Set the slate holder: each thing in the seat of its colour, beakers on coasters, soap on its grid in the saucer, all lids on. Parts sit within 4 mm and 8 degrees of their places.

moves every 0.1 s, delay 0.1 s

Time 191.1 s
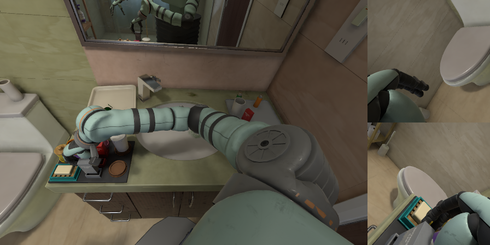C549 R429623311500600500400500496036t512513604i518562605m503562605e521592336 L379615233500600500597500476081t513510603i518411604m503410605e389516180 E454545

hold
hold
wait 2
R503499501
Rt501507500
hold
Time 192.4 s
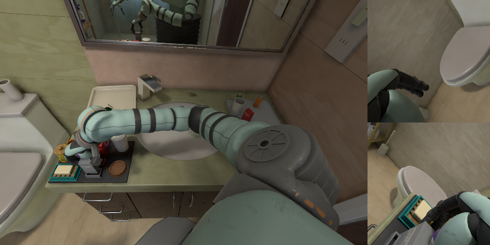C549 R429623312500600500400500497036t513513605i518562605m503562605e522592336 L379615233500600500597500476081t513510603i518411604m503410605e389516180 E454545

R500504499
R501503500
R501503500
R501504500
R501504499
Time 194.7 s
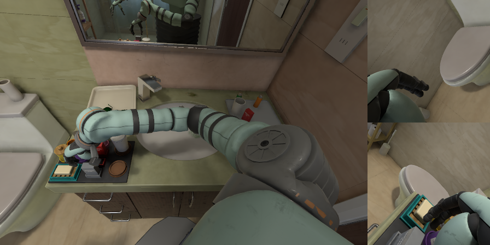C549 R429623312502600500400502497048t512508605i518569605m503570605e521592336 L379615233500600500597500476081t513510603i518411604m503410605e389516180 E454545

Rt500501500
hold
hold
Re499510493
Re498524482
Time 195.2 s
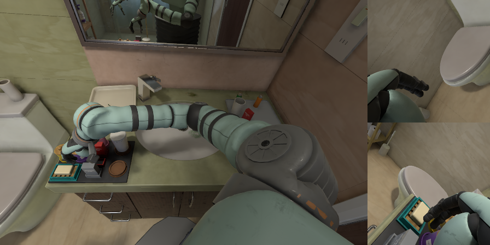C549 R429620312502600499400502497048t512509605i518569605m503570605e520590337 L379615233500600500597500476081t513510603i518411604m503410605e389516180 E454545

Re497531474
Re495532470
Re493528469
hold
Re498505493
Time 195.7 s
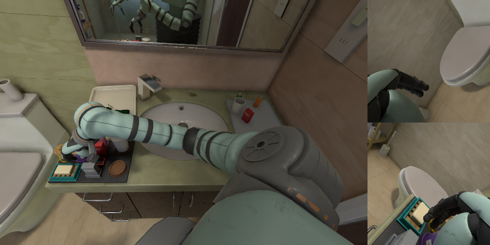C549 R429621312502600499400502497048t512509605i518569605m503570605e518605323 L379615233500600500597500476081t513510603i518411604m503410605e389516180 E454545

hold
hold
hold
R508489506500503500500
R516482513500506500500t500502500i500497500m500497500
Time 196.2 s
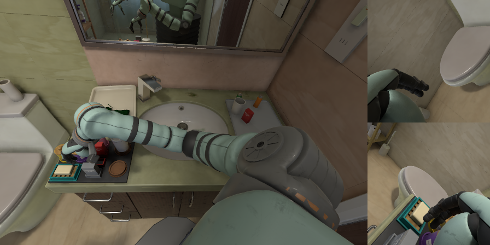C549 R429620312502600499400502497048t512509605i518569605m503570605e518606322 L379616233500600500597500476081t513510603i518411604m503410605e389516180 E454545

R526484521500508501500t500504500i500495500m500495500
R534489527500509500500
R540493531500511500500t500504500i500495500m500495500e534500509
R542495534500512500500t500504500e538501506
R543497534500513500500m500499500e540499505
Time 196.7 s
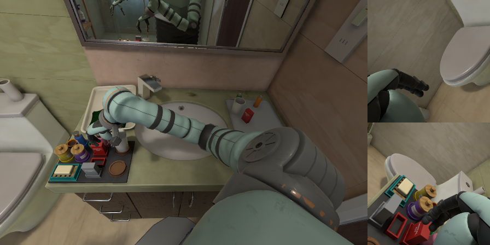C549 R446614326501600499401501515038t513513605i518563605m503564605e531605327 L379615233500600500597500476081t513510603i518411604m503410605e389516180 E454545

R543499533500514499500m500499500e541497503
R544499532500514499500t500503499i500498500m500498500e540497501
R544499532500514500500t500501500i499500500m500499500e540496498
R544499532500515500500e538495496
R545499531500515499500i500501500e536494494
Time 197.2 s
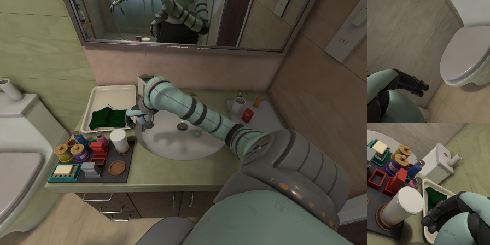C549 R469614344500600498408501540032t513517605i518561605m503562605e553603328 L379615233500600500597500476081t513510603i518411604m503410605e389516180 E454545

R545499530501515499500e534495492
R545499529501516500500e532495490
R545499529500516500500e530495489
R546499529500516499500e527494488
R546499528501516499500e524495488
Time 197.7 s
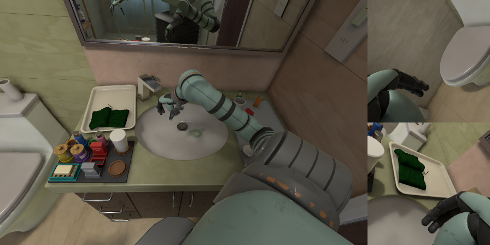C549 R494613361500600498424501565033t513516605i518562605m503562605e572600323 L379615233500600500597500476081t513510603i518411604m503410605e388516180 E454545

R546499528501516500500e522496487
R547500528500517500500e519496488
R547499527500517499500e517496489
R548499526500516499500e514497490
R548500526501516499500
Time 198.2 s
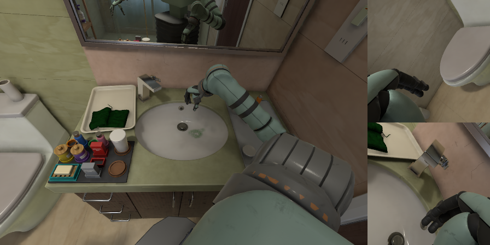C549 R519613377500600498447501585033t513516605i518562605m503562605e584598316 L379615233500600500597500476081t513510603i518411604m503410605e388516180 E454545

R548500525501517499500
R548499524500517500500
R549499524500516500500
R549499524501516499500e504498497
R549499523501516499500e502499499
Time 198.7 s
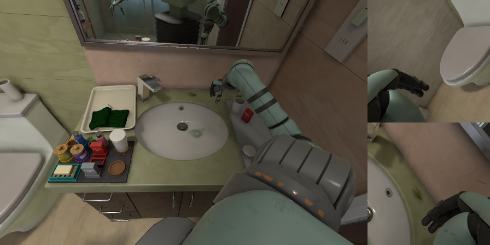C549 R546613391499600499475501597033t513516605i518562605m503562605e591595312 L379615233500600500597500476081t513510603i518411604m503410605e388516180 E454545

R549500522500516499500e502497501
R549500522500515499500
R550500521500515499500
R550500520501515499500
R551499520501515499500
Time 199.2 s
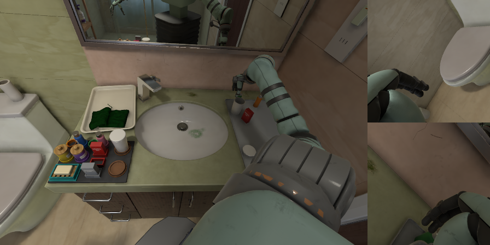C549 R572613403499600499504501600033t513516605i518562605m503562605e592592313 L379615233500600500597500476081t513510603i518411604m503410605e388516180 E454545

R551500519500514499500
R550501519500514499500
R550503518501514499500
R549506517501512499500
R543510514500510499500
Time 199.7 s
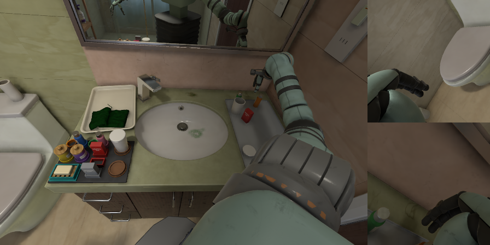C549 R600614414499600499529501596033t513516605i518562605m503562605e592586319 L379615233500600500597500476081t513510603i518411604m503410605e388516180 E454545

R535513511500509499500
R522517506501507499500
R511518502
R504512500
hold
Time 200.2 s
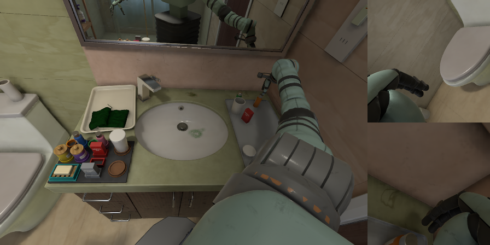C549 R613622419499600500540500592033t513516605i518562605m503562605e588581325 L379615233500600500597500476081t513510603i518411604m503410605e388516180 E454545

R500499498500501500500
hold
hold
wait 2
R499498498
hold
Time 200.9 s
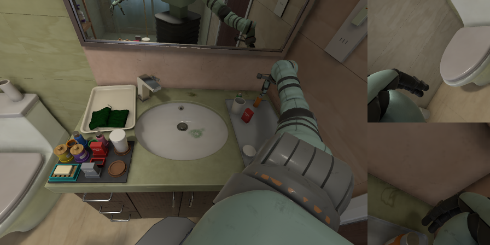C549 R613623419499600500541500591033t513516605i518562605m503562605e588581326 L379615233500600500597500476081t513510603i518411604m503410605e388516180 E454545

hold
hold
R499503499
R498509499
R499510499
R500509498t500504500i500497500m500497500
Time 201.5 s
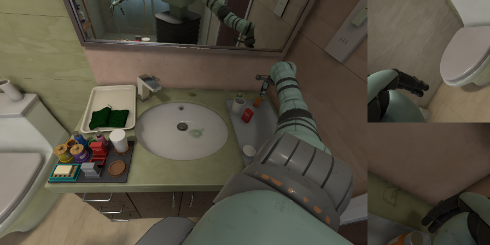C549 R613625419499600500541500591033t513516605i518562605m503562605e587582326 L379615233500600500597500476081t513510603i518411604m503410605e388516180 E454545

R500505498t500506500i500492500m500491500
R500501499t500506500i500490500m500495500
R500499499t500506500i500495500m500495500
Rt500505500i500496500m500496500
Rt500502499m500499499
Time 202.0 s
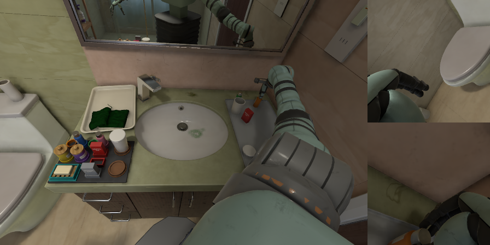C549 R613629419499600500541500591020t513522605i518554605m503556605e587583326 L379615233500600500597500476081t513510603i518411604m503410605e388516180 E454545

R500499499t500505498i500495498m500499499
Rt501507498i499494498m501499499
Rt501508498i499494498m501498500
Rt501506499i500495499
Rt501507499
R500495498t501507498
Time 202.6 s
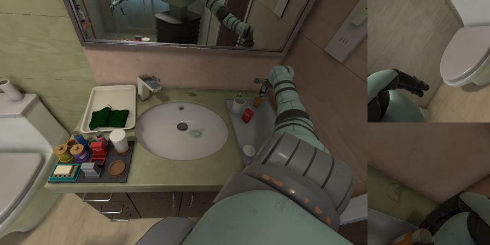C549 R613629419499600500541500591017t513524604i518553605m504553605e586583326 L379615233500600500597500476081t513510603i518411604m503410605e388516180 E454545

R499484498500498500500i499494498
R497471498500496500500m500498499
R491461495500494500500
R482457492500492500500t501508498
R470461487500490500500t501509498i500494498m500497499
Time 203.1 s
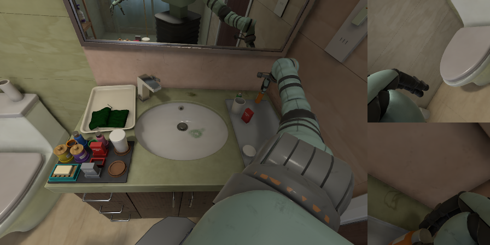C549 R611618418500600500536500593016t513524604i518553605m504553605e589581324 L379615233500600500597500476081t513510603i518411604m503410605e388516180 E454545

R460467484500489500500t501511497i500493498
R453477482500488500500
R450485481500488501500
R448491481499488501500
R447495480499488501500
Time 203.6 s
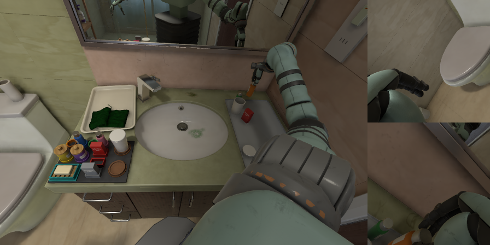C549 R589604410501600501516499599016t513524604i518553605m504553605e594584318 L379615233500600500597500476081t513510603i518411604m503410605e388516180 E454545

R447496480500487501500
R447496480500487501500
R447496480499488501500e493506502
R447496480499488501500
R447496480499488501500
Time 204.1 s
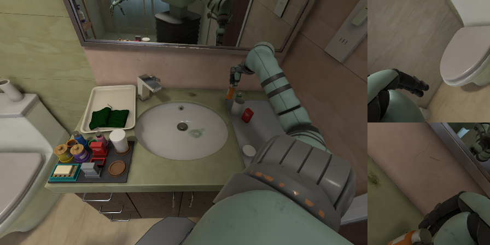C549 R560602400501600500493500600016t513524604i518553605m504553605e592588317 L379615233500600500597500476081t513510603i518411604m503410605e388516180 E454545

R447497480499488501500
R448497481500488501500
R447496481500489501500e486502513
R447496480500489501500t502510498e483501516
R447496480499489501500e481499517
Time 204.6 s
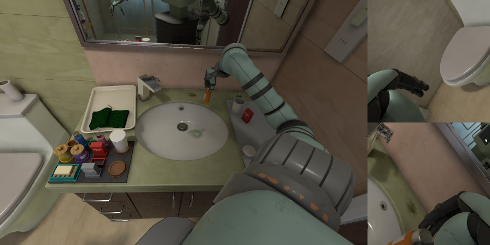C549 R532601390501600500471500596016t513524604i518553605m504553605e587589322 L379615234500600500597500476081t513510603i518411604m503410605e388516180 E454545

R447495480499490501500e478498518
R447495480500490501500e475499518
R447496480500490501500e471500518
R447496481500490501500e467501518
R447496481500491501500e464502517
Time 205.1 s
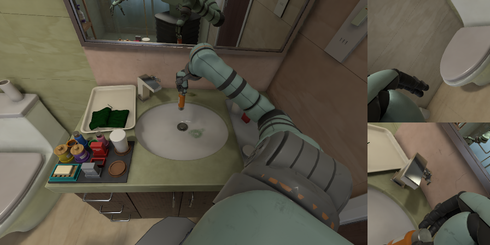C549 R503600380501600500454500589016t513525605i518553605m504553605e575588331 L379615233500600500597500476081t513510603i518411604m503410605e388516180 E454545

R447496480499491501500e461503515
R447496480499492501500e458503513
R447496480500492501500e456503510
R448495480500492501500e454502507
R448495480500493501500m500496498e453501504
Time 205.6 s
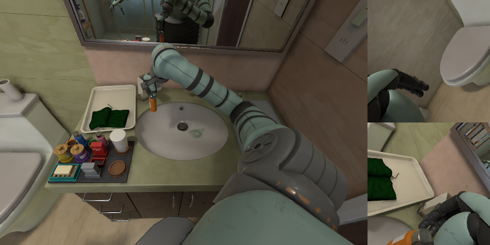C549 R474599370501600500440501580016t513525605i518553605m504553605e553588339 L379615233500600500597500476081t513510603i518411604m503410605e389516180 E454545

R447496480500494501500e452500502
R448496480500494501500e452499499
R448496481500494501500e452498496
R448496481500494501500
R448496480500495501500
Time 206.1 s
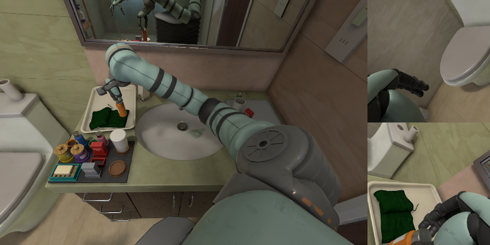C549 R446597360501600500431501572016t514524605i518553605m504552604e528588340 L379615233500600500597500476081t513510603i518411604m503410605e389516180 E454545

R449496480500496501500
R449497480500496501500
R448499481501496501500
R448502481501496501500
R450507481500496501500
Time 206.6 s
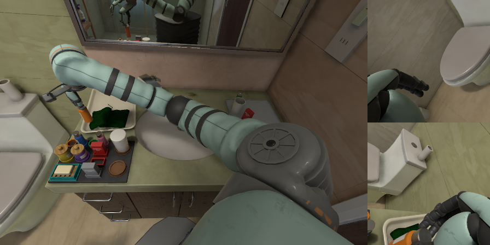C549 R417597349501600500425501566016t514524605i518553605m504552604e503582333 L379615233500600500597500476081t513510603i518411604m503410605e389516180 E454545

R457517484
R467528488501498501500
R483535493
R496537498
R501532500
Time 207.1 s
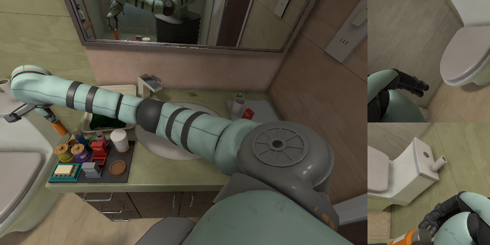C549 R397609342501600500422501563016t514524605i518553605m504552604e488578323 L380615233500600500597500476081t513510603i518411604m503410605e389516180 E454545

R502524500
R502512500500500501500
hold
hold
hold
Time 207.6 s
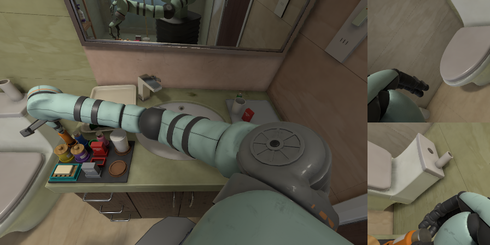C549 R396620342500600500422500563016t514524605i518553605m504552604e489582321 L380615233500600500597500476081t513510603i518411604m503410605e389516180 E454545

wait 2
R503498501
Rt500510497m500497499
hold
R502498500
hold
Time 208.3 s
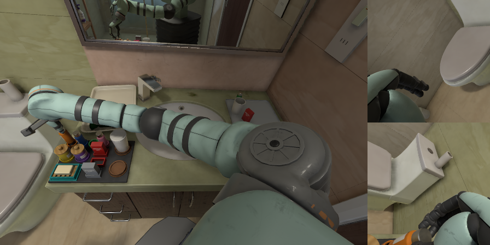C549 R396620342500600500422500563016t513524604i518553605m503553604e489583321 L380615233500600500597500476081t513510603i518411604m503410605e389516180 E454545

hold
R502499500
R502501500499500500500
R502503501498500500500
R502504501498500500500
R502504500
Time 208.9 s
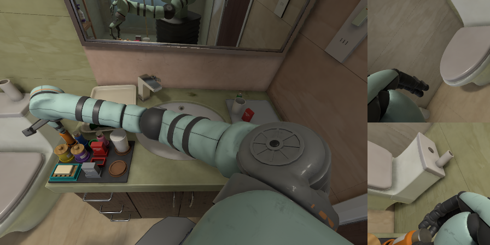C549 R397621342500600499422501563016t513524604i518553605m503553604e489583321 L380615233500600500597500476081t513510603i518411604m503410605e389516180 E454545

R502503500
R502502500
R502502500
R502503500
R502503500
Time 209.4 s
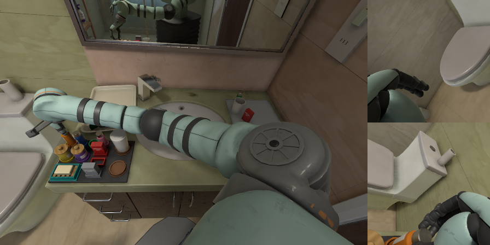C549 R397624343500600498422502563016t513524604i518553605m503553604e489583321 L380615233500600500597500476081t513510603i518411604m503410605e389516180 E454545

R502502499
R501502499
R501503500
R502503500
hold
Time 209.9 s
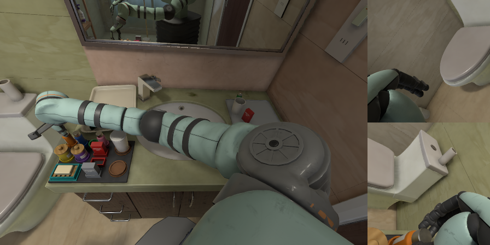C549 R397626343500600498422502563016t513524604i518553605m503553604e489584320 L380615233500600500597500476081t513510603i518411604m503410605e389516180 E454545

hold
Rt501508498i499494499
Rt500503499i500498499m500499499
Rt500499500i500501500m500501500
R501498500t500499500
Rt500499500i500502500m500502500
R502496500t500498500i500502500m500503500
